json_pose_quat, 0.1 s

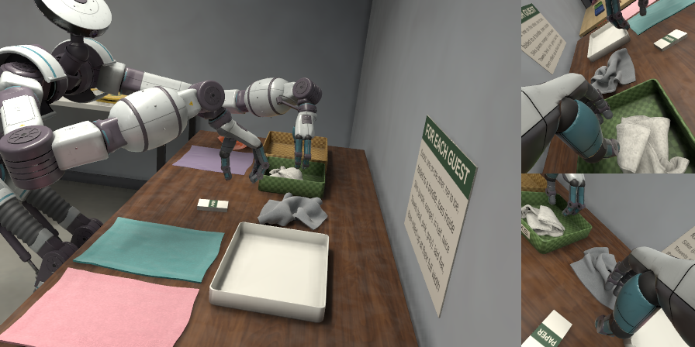R 791 -261 931, 0 -1 -100, 95 31 0, 49, tips 21 23 153, 30 93 154, 6 93 154. L 943 55 894, 0 -1 -100, -20 98 -1, 40, tips 21 -28 153, 30 -88 155, 6 -88 154. Base. Camera 982 -1565 1402, -10 94 -33, 99 13 9
{"right": {"position": [0.791, -0.261, 0.931], "rotation": [0.002, 0.588, 0.809, -0.002], "gripper": 0.049, "thumb": [0.021, 0.023, 0.153], "index": [0.030, 0.093, 0.154], "middle": [0.006, 0.093, 0.154]}, "left": {"position": [0.943, 0.055, 0.894], "rotation": [0.001, -0.100, 0.995, -0.004], "gripper": 0.040, "thumb": [0.021, -0.028, 0.153], "index": [0.030, -0.088, 0.155], "middle": [0.006, -0.088, 0.154]}, "base": [0.000, 0.000, 0.000]}

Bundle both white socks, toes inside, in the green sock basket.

{"right": {"position": [0.791, -0.262, 0.931], "thumb": [0.022, 0.023, 0.153], "middle": [0.006, 0.093, 0.155]}, "left": {"position": [0.947, 0.053, 0.895], "rotation": [-0.003, -0.031, 1.000, -0.002], "gripper": 0.041, "middle": [0.006, -0.089, 0.154]}}
